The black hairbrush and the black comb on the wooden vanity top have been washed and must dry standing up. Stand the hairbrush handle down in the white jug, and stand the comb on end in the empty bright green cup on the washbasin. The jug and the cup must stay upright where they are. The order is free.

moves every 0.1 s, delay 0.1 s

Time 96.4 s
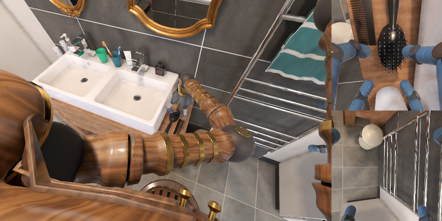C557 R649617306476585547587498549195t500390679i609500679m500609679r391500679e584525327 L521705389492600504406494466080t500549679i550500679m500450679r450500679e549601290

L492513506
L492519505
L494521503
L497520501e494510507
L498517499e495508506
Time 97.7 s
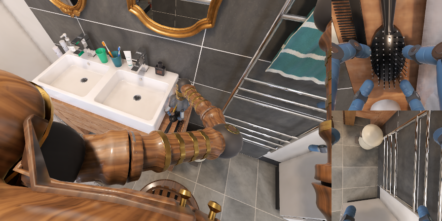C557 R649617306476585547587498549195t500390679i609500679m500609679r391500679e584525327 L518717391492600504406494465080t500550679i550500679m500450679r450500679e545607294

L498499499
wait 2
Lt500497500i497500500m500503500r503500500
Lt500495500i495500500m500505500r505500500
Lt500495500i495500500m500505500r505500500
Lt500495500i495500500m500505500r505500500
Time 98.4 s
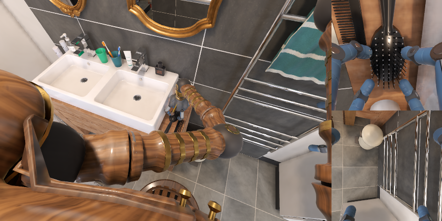C557 R649617306476585547587498549195t500390679i609500679m500609679r391500679e584525327 L518717391492600504406494465073t500546679i546500679m500454679r454500679e545607294

Lt500495500i495500500m500505500r505500500
Lt500495500i495500500m500505500r505500500
Lt500501500i494500500m500505500r505500500
Li493501500m500505500r506500500
Li493501499m500501500r501500500
Li491500498
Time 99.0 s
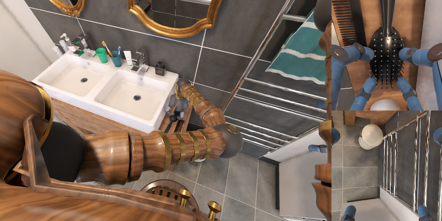C557 R649617306476585547587498549195t500390679i609500679m500609679r391500679e584525327 L518717391492600503406494466064t500543679i543500680m500460679r460500680e545607294

Lt500499500
Li491500499
hold
Li492501499
Li490501498
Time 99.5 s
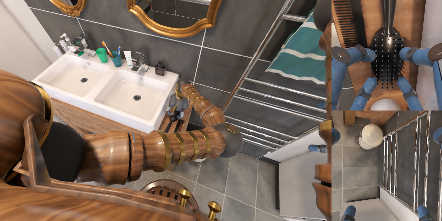C557 R649617306476585547587498549195t500390679i609500679m500609679r391500679e584525327 L518717391492600503406494466064t500544679i539499681m500460679r458501680e545607294

hold
Li490501498
Li489501498
hold
Li488501498
Li488501497
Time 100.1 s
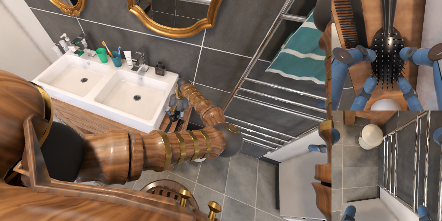C557 R649617306476585547587498549195t500390679i609500679m500609679r391500679e584525327 L518717391493600503406494466064t500544679i538499682m500460679r458501680e545607295

Li487501497
Li486501497
hold
Li485501497
Li485501496
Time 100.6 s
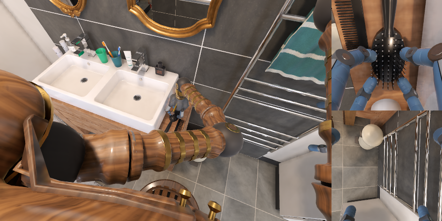C557 R649617306476585547587498549195t500390679i609500679m500609679r391500679e584525327 L518716391493600502406494466065t500544680i536499683m500460679r457501680e545607295

Li484501496r503499499
Li483501496
hold
L497504500502500501500t500494498i483501492m500506498r509499497
Lt500492498i480501491m500509497r512499496
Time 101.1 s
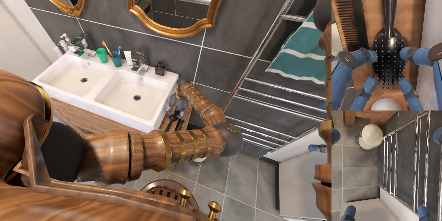C557 R649617306476585547587498549195t500390679i609500679m500609679r391500679e584525327 L519716391493600502406494466065t500544680i535499684m500461679r457501680e545607295

Lt500493498
L498504500
Li482505493
hold
L498503500
L498495499
L499486499
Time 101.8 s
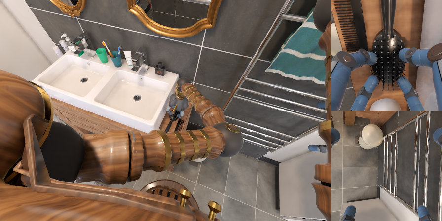C557 R649617306476585547587498549195t500390679i609500679m500609679r391500679e584525327 L518716391492600503406494466058t500542679i532496682m501465678r459502679e545607295

L500477499t500494498m498505498r510497497
L501472498502500500500t500493497i482506492m498507497r511497496e508485495
L502469497505500498500t500492497i481506492m498508497r512497496
L503465497508500497500t500491497i480506491m498509497r514497495
L505459497511500496500i479506490m498510496r515497495
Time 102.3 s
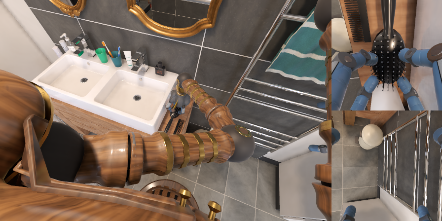C557 R649617305476585547587498549195t500390679i609500679m500609679r391500679e584524326 L519702390494599509406498465057t500542679i531496682m501465678r459502679e549601289

L506454497514500495500t500490496i478506489m497511495r516497494e511483467
L507453496515500494500t500489496i476507489m497512495r517497494e509483467
L506457496513500495500t500488495i475507488m497513494r518497493e506488469
L504466497511500496500e503493476
L502476499508500497500t500487495i473507487m497515494r520496492e502496484
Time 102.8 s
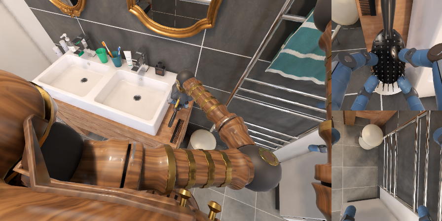C557 R649617306476585547587498549195t500390679i609500679m500609679r391500679e584525327 L524678390504594533407515467056t500541678i531496682m501466677r460503679e554593271

L500487500t500486495i472508486m497516493r520495492
L499496500501500500500t500485494i471508485m497517492r521495491
Li470508484m497518492r522495491
Lt500484493i469508483m496519491r523494490
Lt500483493i468509483m496520491r524494490
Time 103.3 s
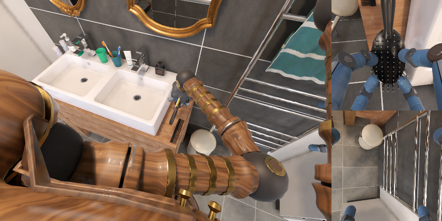C557 R649617306476585547587498549195t500390679i609500679m500609679r391500679e583524327 L524673390505592538407519468055t500541678i531496682m501467677r461503678e555591266

hold
L499500498
hold
hold
Li468510482r524493489
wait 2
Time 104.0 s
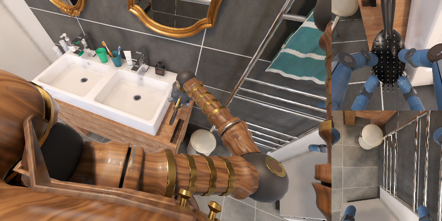C557 R649617306476585547587498549195t500390679i609500679m500609679r391500679e583524327 L524673390505592538407519468055t500541678i531496682m501467677r461503678e555591266

L499495503503500498500
L500490507506499497500
L502484512510499496500i468511482m495520491r524492490
L503478517513498495500e498505492
L504472520515498494500e497507492
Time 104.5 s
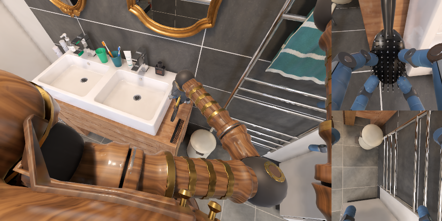C557 R649617306476585547587498549195t500390679i609500679m500609679r391500679e583524327 L526668395509587549408526470055t500541678i531496682m501467677r461503678e554593263

L506468521517498493500e496510490
L507467521517498492500i468512482m494520491e495513490
L508468521517498492500e494515491
L507470522518498493500e492519492
L507472521518497493500e489524493
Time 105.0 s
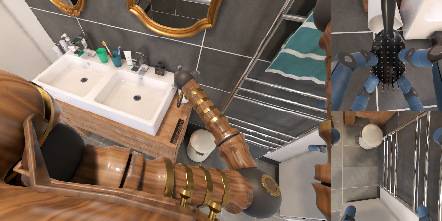C557 R649617306476585547587498549195t500390679i609500679m500609679r391500679e583525327 L530651408517567573415547477055t500541678i531496682m501467677r461503678e552598258

L507476521517497493500e487529494
L506480520518498493500i468513482r524491490e483534496
L506486520518499493500
L505493519518498493500
L503504517516498494500
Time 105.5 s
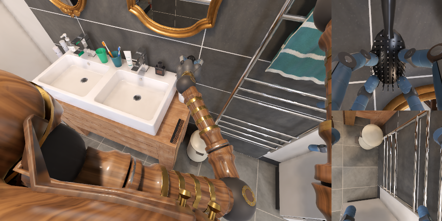C557 R649617306476585547587498549195t500390679i609500679m500609679r391500679e583525327 L535639420520538590422562491055t500541678i531496682m501467677r461503678e545613255

L502515514513499495500
L500528508i468514482m493520491r524490490
L498539502e479525502
L499544500499500501500e484518503
L500543500497500501500e486515505
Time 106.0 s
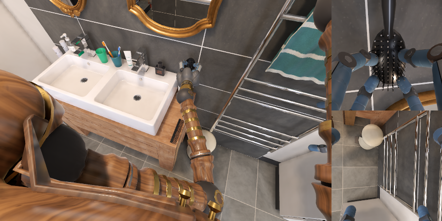C557 R649617306476585547587498549195t500390679i609500679m500609679r391500679e584525327 L536652426520524595426567499055t500541678i531496682m501467677r461502678e530634255

L499536500e490511506
L499529501498500501500i468515482m492520491r524489490e495506507
L499523501497500501500
L499518500497500500500
L499516500497500500500
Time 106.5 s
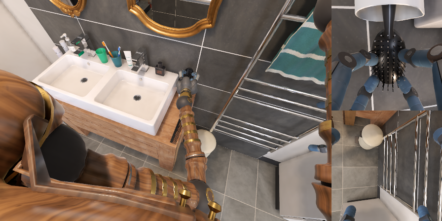C557 R649617306476585547587498549195t500390679i609500679m500609679r391500679e584525327 L537670427519529594425566495055t500541678i531496682m501467677r461502678e525639256

L499516501497501501500
L499515502497501501500
L499514501498500501500i468516482m491520490r524489489
L499507500
L499502499499500500500
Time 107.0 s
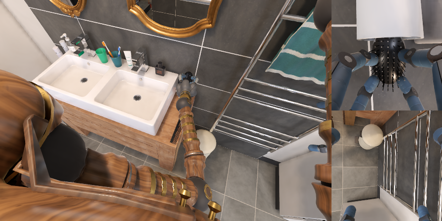C557 R649617306476585547587498549195t500390679i609500679m500609679r391500679e584525327 L537679428519533592424564493055t500541678i531496682m501467677r461502678e524640259

L499499499
hold
hold
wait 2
L499498500
hold
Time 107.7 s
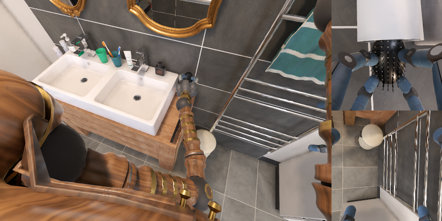C557 R649617306476585547587498549195t500390679i609500679m500609679r391500679e584525327 L537679428519534592424564492055t500541678i531496682m501467677r461502678e525640259

L498499500m490520490r524488489
hold
hold
L499499499t500491497i482505493m496510496r513496496
Lt500501500i499500500m500501500r501500500
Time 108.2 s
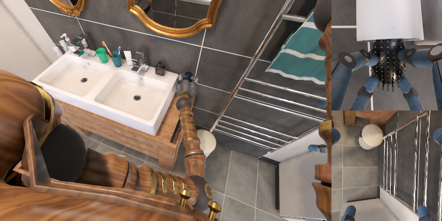C557 R649617306476585547587498549195t500390679i609500679m500609679r391500679e584525327 L537679428519534592424564492055t500541678i531496682m501467677r461502678e525640259

Li501500500m500499500r499500500
Lt500501500i501501500m500499500r499499500
Lt500502500i501501499m499498500r498498500
Lt500503500i502501499m499497500r497498500
Lt500506500i507503498m498491500r493498500
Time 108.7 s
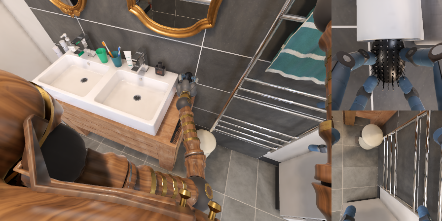C557 R649617306476585547587498549195t500390679i609500679m500609679r391500679e584525327 L537679428519534592424564492061t500544679i534496682m502464678r458503679e525640259

Lt500506500i511504497m498491501r494497500
Lt500503500i512503498r497498500
Lt500499500i507502499r501499500
Lt500496500m500499500
L499498499t500496500
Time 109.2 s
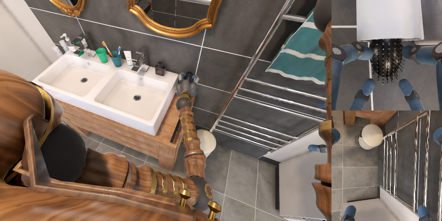C557 R649617306476585547587498549195t500390679i609500679m500609679r391500679e584525327 L537679428519534592424564493074t500549679i545500679m500455679r454500679e525640259

hold
L498497499
L497496495
L496493488
L495490480e504494483
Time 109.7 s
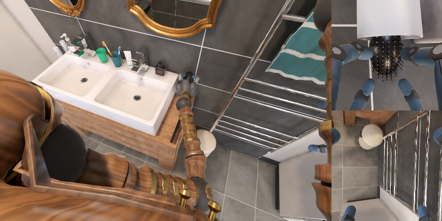C557 R649617306476585547587498549195t500390679i609500679m500609679r391500679e584525327 L536677426519534592424564492071t500545679i546500679m500455679r455500679e525640258

L493488473e504492476
L493488468499500500500e506489473
L492490466496500501500e511482474
L492494468492499502500
L493500473489499502500
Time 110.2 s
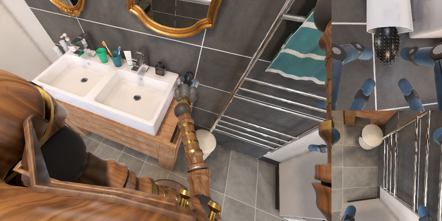C557 R649617306476585547587498549195t500390679i609500679m500609679r391500679e584525327 L533672411519537591423563490071t500545679i546500679m500455679r455500679e527635245

L495504478488500502500
L495503484490500502500
L496502489493500502500
hold
hold
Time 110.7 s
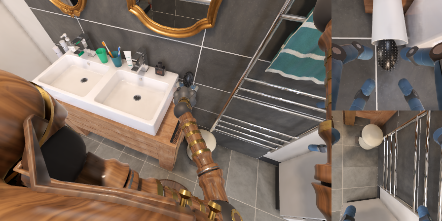C557 R649617306476585547587498549195t500390679i609500679m500609679r391500679e583525327 L531674401518552583421558480071t500545679i546500679m500455679r455500679e537621241

hold
hold
Lt500503501i505500501m500497501r495500502
Lt500519505i523500504m500481505r477500504
Lt500537505i560500500m500459505r440500500
Lt500551501i587500482m500447500r413500482
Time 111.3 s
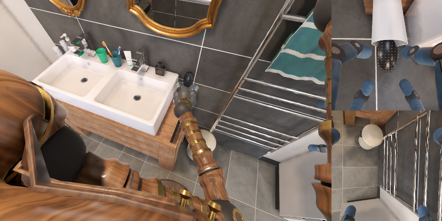C557 R649617306476585547587498549195t500390679i609500679m500609679r391500679e584525327 L531674401518552583421558480083t500551681i553500681m500449681r447500681e538620241

Lt500545495i565500481m500455495r435500481
Lt500526494r468500484
Lt500511497i515500489r486500490
Lt500503499i512500491r488500490
hold
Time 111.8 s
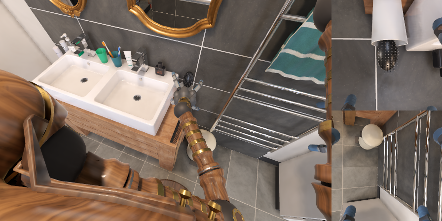C557 R649617306476585547587498549195t500390679i609500679m500609679r391500679e584525327 L531674401517553583421558480196t500609679i637500664m500392679r363500665e538620241

Lr497500497
L497501496500501501500t500490500m500505500
L495505489499502502500t500487500m500511500
L494507484497504504500t500489500m500511500e498501493
L494508482497504505500t500493500m500510500e498500492
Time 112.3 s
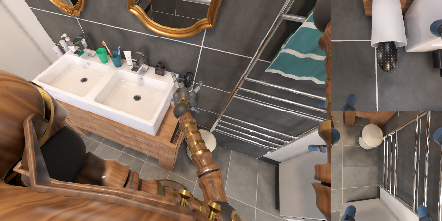C557 R649617306476585547587498549195t500390679i609500679m500609679r391500679e583525327 L530675399518553583420557481185t500601679i644500659m500397679r358500661e536621239

L493509482497504505500t500495500m500510500e496502491
L494509482497505505500t500495500m500510500e494503491
L493508483497505505500t500494500m500510500
L493509482497504505500t500493500m500511500
L493509483497504505500t500493500m500511500
